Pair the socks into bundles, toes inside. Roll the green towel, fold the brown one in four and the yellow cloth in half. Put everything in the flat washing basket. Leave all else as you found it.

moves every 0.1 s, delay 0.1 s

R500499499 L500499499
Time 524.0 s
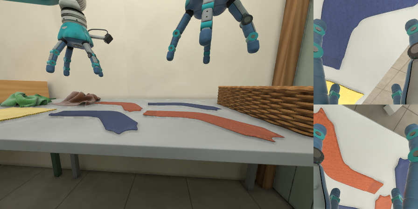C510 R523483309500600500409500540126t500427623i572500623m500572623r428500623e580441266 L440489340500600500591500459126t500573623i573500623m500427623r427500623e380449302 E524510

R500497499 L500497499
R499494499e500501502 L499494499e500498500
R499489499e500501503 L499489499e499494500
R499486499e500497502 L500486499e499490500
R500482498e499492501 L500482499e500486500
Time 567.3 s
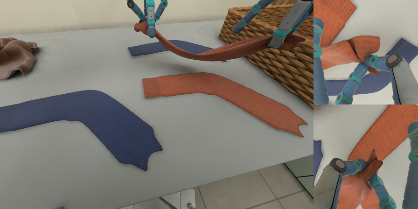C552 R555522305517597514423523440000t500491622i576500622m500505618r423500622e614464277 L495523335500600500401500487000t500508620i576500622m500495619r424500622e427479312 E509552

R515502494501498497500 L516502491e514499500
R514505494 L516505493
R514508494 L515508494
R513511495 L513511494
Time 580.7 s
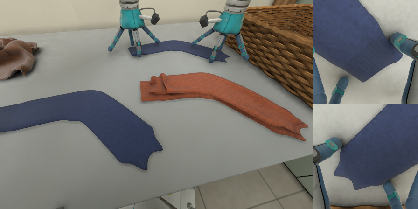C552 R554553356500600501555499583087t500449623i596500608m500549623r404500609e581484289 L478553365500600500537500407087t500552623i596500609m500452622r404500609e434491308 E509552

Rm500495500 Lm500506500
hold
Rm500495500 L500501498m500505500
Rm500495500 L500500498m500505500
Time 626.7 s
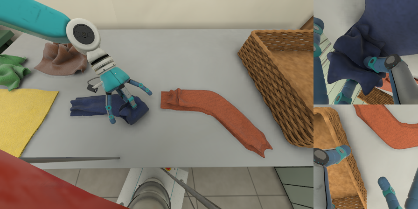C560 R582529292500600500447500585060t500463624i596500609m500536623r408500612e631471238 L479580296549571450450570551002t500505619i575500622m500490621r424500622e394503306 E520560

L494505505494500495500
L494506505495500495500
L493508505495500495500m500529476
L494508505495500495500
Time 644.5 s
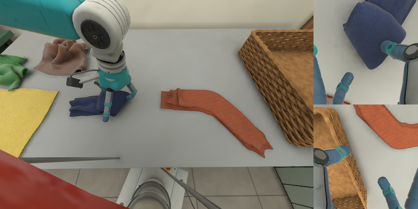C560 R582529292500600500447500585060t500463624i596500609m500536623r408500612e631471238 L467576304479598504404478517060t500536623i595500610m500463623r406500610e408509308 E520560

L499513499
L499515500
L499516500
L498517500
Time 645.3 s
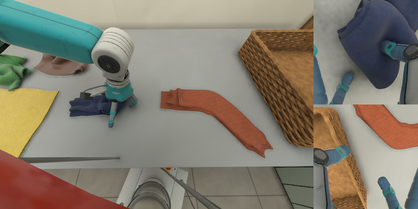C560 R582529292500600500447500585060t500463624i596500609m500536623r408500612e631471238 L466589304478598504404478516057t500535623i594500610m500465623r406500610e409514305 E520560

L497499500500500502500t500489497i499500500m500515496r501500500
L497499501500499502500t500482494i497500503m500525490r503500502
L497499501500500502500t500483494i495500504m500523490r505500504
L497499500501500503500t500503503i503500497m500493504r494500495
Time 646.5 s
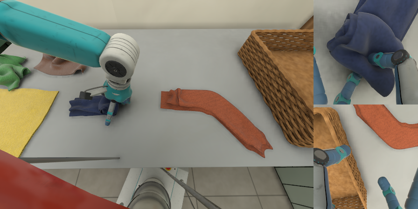C560 R582529292500600500447500585060t500463624i596500609m500536623r408500612e631471238 L462589305464593506408464516008t500514620i586500616m500493617r412500615e413515306 E520560

L498500500502500507500t500489495i494500503m500513493r503500502
L498499500502500508500t500488494i494500503m500514492r503500502
L497500500502500509500t500485492m500517489
L497500500502500512500t500482488i497500502m500521484
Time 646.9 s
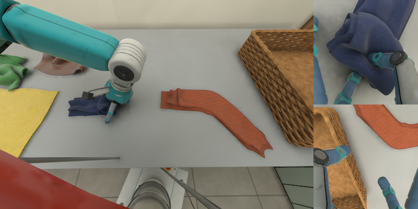C560 R582529292500600500447500585060t500463624i596500609m500536623r408500612e631471238 L461589305454589508413454515005t500513621i579500620m500494618r417500619e419516306 E520560

L498500499502500513500i497500502e524500502
L499499499502500508500t500482489m500520486
L500499500t500483489i498500501
Lm500519486
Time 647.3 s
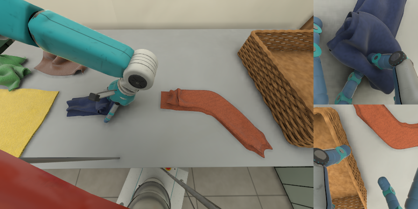C560 R582529292500600500447500585060t500463624i596500609m500536623r408500612e631471238 L460589305442581511420441514004t500512621i576500622m500495618r418500619e425516306 E520560

Lt500482488m500521484
Lt500480487m500522483
Lm500523482
hold
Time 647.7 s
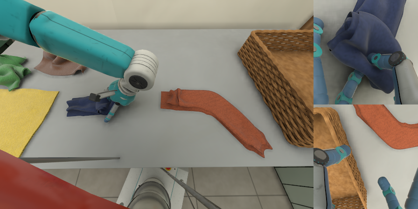C560 R582529292500600500447500585060t500463624i596500609m500536623r408500612e631471238 L460589305443581511420442514004t500512621i576500622m500495618r418500619e425516306 E520560

Lt500480486
hold
hold
L498496500499499494500
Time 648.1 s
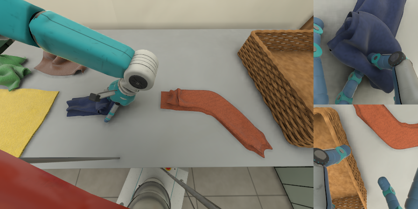C560 R582529292500600500447500585060t500463624i596500609m500536623r408500612e631471238 L460589305443581511420442514003t500512621i576500622m500495618r418500619e425516306 E520560

L497493500498499489500
L496491500498499486500
L496491499498499486500
L496491499497498486500m500523481
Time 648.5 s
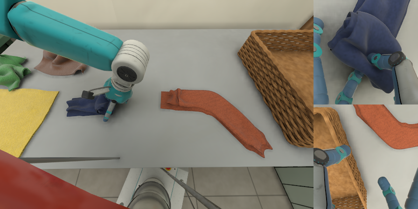C560 R582529292500600500447500585060t500463624i596500609m500536623r408500612e631471238 L459587305456590508411456514004t500512621i576500622m500495618r418500619e414513307 E520560

L496491500497498486500
L495491500498499486500
L494491500498499486500
L493492499498499485500
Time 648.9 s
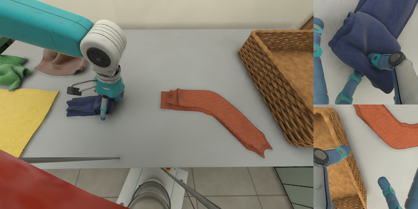C560 R582529292500600500447500585060t500463624i596500609m500536623r408500612e631471238 L458584305476597504404475513003t500512621i576500622m500495618r418500619e401508306 E520560

L493492499498498485500
L493491499498498485500
L492491499498498485500
L491491499498498485500
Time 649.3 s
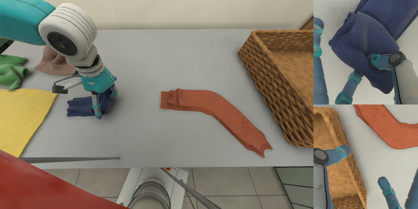C560 R582529292500600500447500585060t500463624i596500609m500536623r408500612e631471238 L456581305495600501401495511003t500511621i576500622m500495619r418500619e390504303 E520560

L490490499499498484500
L488491498499498484500
L488492498499498484500
L488494498498498484500
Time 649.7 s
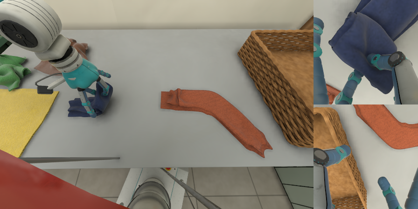C560 R582529292500600500447500585060t500463624i596500609m500536623r408500612e631471238 L452577305521598499403521508003t500511621i576500622m500495619r418500619e374494295 E520560

L487496499498498485500
L487498499499497485500m500524480
L488499498500497486500t500481487
L488500497500497486500
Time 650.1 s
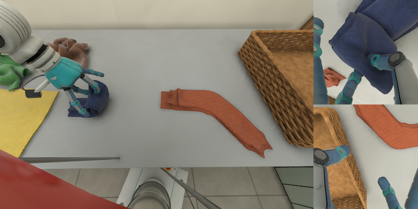C560 R582529292500600500447500585060t500463624i596500609m500536623r408500612e631471238 L448576304540592498408540504003t500511620i576500622m500495619r418500619e367488289 E520560

L488500497500498487500
L489500497500498488500
L490499498499498490500
L491500498500498491500
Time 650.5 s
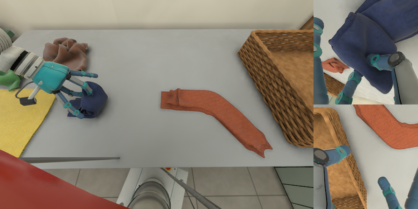C560 R582529292500600500447500585060t500463624i596500609m500536623r408500612e631471238 L443576303558581500419558500003t500510620i576500622m500494619r418500619e363480286 E520560

L491501498500498491500
L491501498500498491500
L491500497500498490500
L490502497500499490500
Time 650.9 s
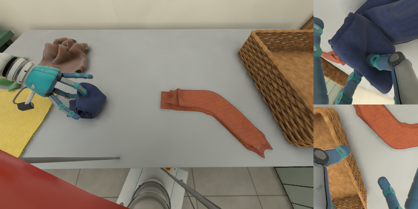C560 R582529292500600500447500585060t500463624i596500609m500536623r408500612e631471238 L439576303568573502427568498003t500510620i576500622m500494619r418500619e359485276 E520560

L488504497501499490500
L488507497501498490500
L487509497501498491500
L487511497501499491500
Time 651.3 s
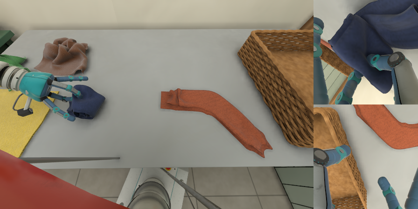C560 R582529292500600500447500585060t500463624i596500609m500536623r408500612e631471238 L434578302577564504436577497003t500510620i576500622m500494619r418500619e357492265 E520560

L488511497500499491500
L493506498
Lm500525479
L500499500
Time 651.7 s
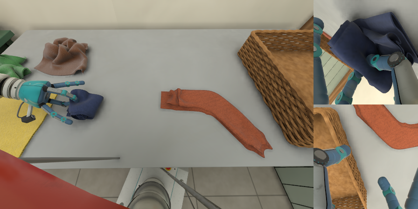C560 R582529292500600500447500585060t500463624i596500609m500536623r408500612e631471238 L430582302584555506445584496003t500510620i576500622m500494619r418500619e359500257 E520560

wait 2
L500499499
L499499499
L496500500
L493501501
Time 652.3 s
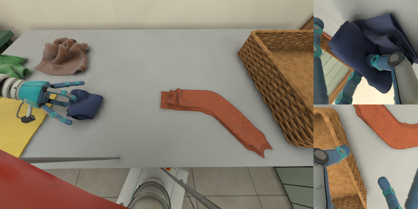C560 R582529292500600500447500585060t500463624i596500609m500536623r408500612e631471238 L430582302583555506445584496003t500510620i576500622m500494619r418500619e359500257 E520560

L492502500e501505494
L493501500e501505493
hold
hold
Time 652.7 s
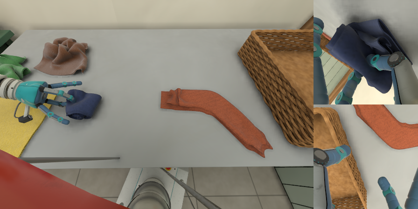C560 R582529292500600500447500585060t500463624i596500609m500536623r408500612e631471238 L426583302583555506445584496003t500510620i576500622m500494619r418500619e359501255 E520560

hold
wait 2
L500497500t500484490m500522483
Lt500489494i499500500m500516490
L500496500t500491495m500513491
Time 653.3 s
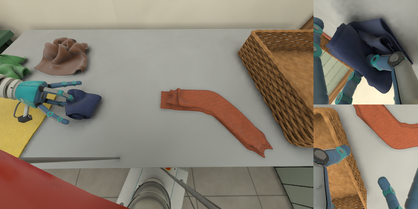C560 R582529292500600500447500585060t500463624i596500609m500536623r408500612e631471238 L427583302583555506445584496003t500510620i575500622m500494620r418500619e359501255 E520560

L500496500t500494497i505500497m500508495r496500498
L500496500t500502500i512500494m500497500r493500495
L500496499t500509502i517500490m500487503r488500491
L500496499t500507502m500489503r490500492
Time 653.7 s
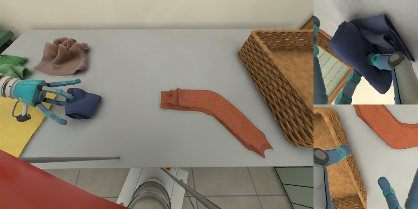C560 R582529292500600500447500585060t500463624i596500609m500536623r408500612e631471238 L427582302583555506445584496008t500513621i582500618m500491621r414500617e358500255 E520560

L497495499t500510502i510500492m500485503r491500493
L493495499500500501500t500505501i507500495m500493501r494500495
L488495499t500505500m500494500r497500497
L486495499500500502500r498500498
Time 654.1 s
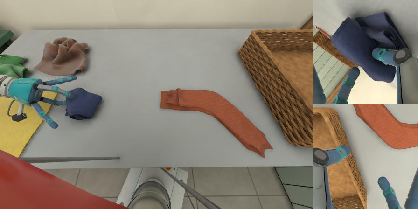C560 R582529292500600500447500585060t500463624i596500609m500536623r408500612e631471238 L424580302583556506444583496032t500523623i596500609m500477623r405500610e357497254 E520560

L487494499t500503500m500497500
L491493499500500502500t500503500m500496500
L495492499500500505500t500504500m500496500
L499491500500500508500
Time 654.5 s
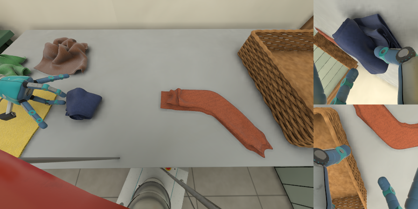C560 R582529292500600500447500585060t500463624i596500609m500536623r408500612e631471238 L420578302581558506442581496039t500526623i596500609m500474623r404500609e356494253 E520560

L500489500500500509500t500505500m500495500
L500488500499500509500
L501487499499500510500t500505500m500495500e497471520
L502486500500500510500e499468524
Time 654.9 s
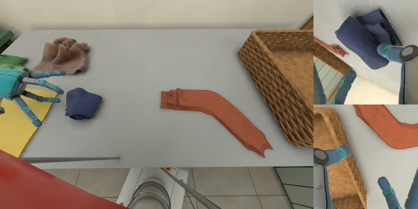C560 R582529292500600500447500585060t500463624i596500609m500536623r408500612e631471238 L420573302571570505430571495050t500532623i596500609m500469623r404500609e353482260 E520560

L502485501500500510500t500505500m500495500
L503485501499500510500t500503500
L504483500499500509500t500505500m500494500
L504482500499500509500t500503500m500496500
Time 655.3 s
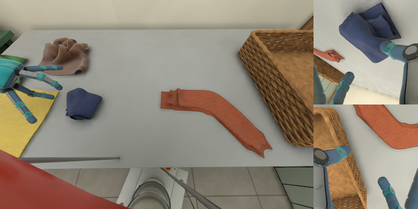C560 R582530292500600500447500585060t500463624i596500609m500536623r408500612e631471238 L421568302560580504420560495059t500536623i596500609m500464623r404500609e354468271 E520560

L505481500499500510500t500505500m500494500
L505482501500500509500m500496500
L503488501500499505500
hold
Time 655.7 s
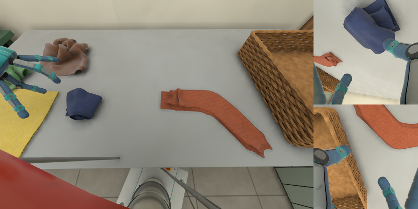C560 R582530292500600500447500585060t500463624i596500609m500536623r408500612e631471238 L422561302550587504414550494069t500541623i596500609m500459623r404500609e356458277 E520560

hold
hold
hold
hold
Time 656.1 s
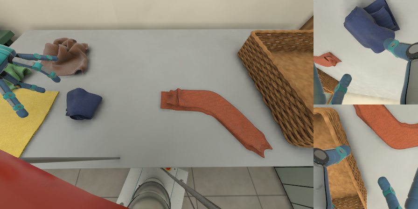C560 R582529292500600500447500585060t500463624i596500609m500536623r408500612e631471238 L423561302550587504414550494069t500541623i596500609m500459623r404500609e357459277 E520560

L500499499t500502500i499500501m500498500r501500501
Lt500510502i494500505m500491502r506500505
Lt500520502i485500510m500480502r515500510
Lt500524500i480500512m500475500r520500512
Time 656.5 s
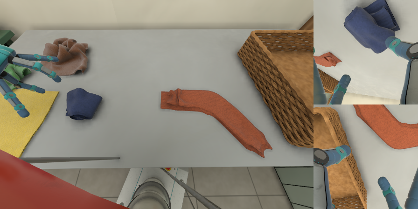C560 R582529292500600500447500585060t500463624i596500609m500536623r408500612e631471238 L423561302550587504414550494088t500551625i590500613m500450625r410500613e357459277 E520560

Lt500520498i482500510m500478498r518500510
hold
Lt500507499
Lt500504499i498500501r502500501
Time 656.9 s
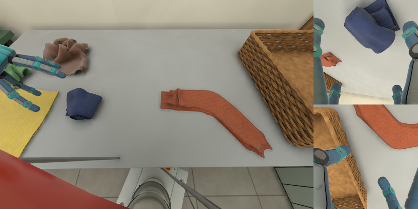C560 R582529292500600500447500585060t500463624i596500609m500536623r408500612e631471238 L423561302550587504414550494126t500572623i573500623m500429624r427500623e357459277 E520560

Lt500501500
L503501499499501503500m500499500
L509505499499501508500
L513508500500500511500
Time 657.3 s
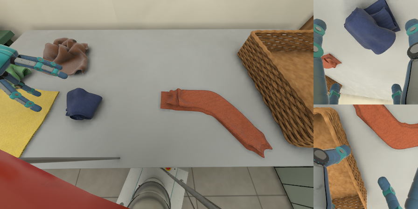C560 R582529292500600500447500585060t500463624i596500609m500536623r408500612e631471238 L424563301545589502411545494126t500573623i573500623m500427623r427500623e357461278 E520560

L514509502500499513500
L513510502499499514500
L513510502500499514500
L512511501500500514500
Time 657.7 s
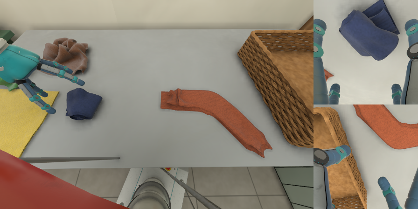C560 R582529292500600500447500585060t500463624i596500609m500536623r408500612e631471238 L429567302529596502405529493126t500573623i573500623m500427623r427500623e358471280 E520560

L510511501499500514500
L508511500499500514500
L507511500499500514500
L504512499499500513500
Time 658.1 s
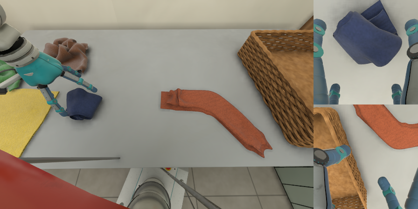C560 R582529292500600500447500585060t500463624i596500609m500536623r408500612e631471238 L433572303509600501401509493126t500573623i573500623m500427623r427500623e364486285 E520560

L502512499
L500513499500500502500
L499513499
L500513499
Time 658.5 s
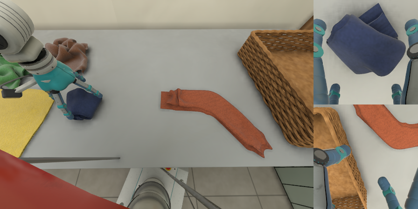C560 R582529292500600500447500585060t500463624i596500609m500536623r408500612e631471238 L433579303500600500400500493126t500573623i573500623m500427623r427500623e369495288 E520560

L500513499
L499514499
L499514499
L500514500
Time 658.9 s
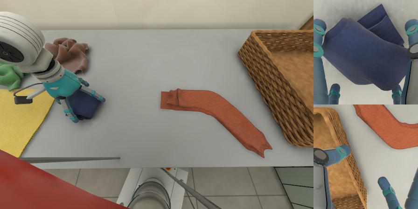C560 R582529292500600500447500585060t500463624i596500609m500536623r408500612e631471238 L433585303500600500400500493126t500573623i573500623m500427623r427500623e371499287 E520560

L500514500
L500512499
L500507499
hold
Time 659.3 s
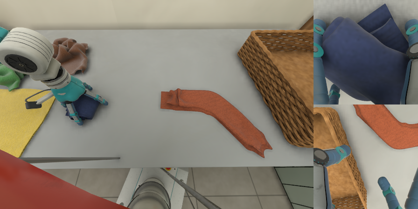C560 R582529292500600500447500585060t500463624i596500609m500536623r408500612e631471238 L433591303500600500400500493126t500573623i573500623m500427623r427500623e372502286 E520560

hold
hold
hold
hold
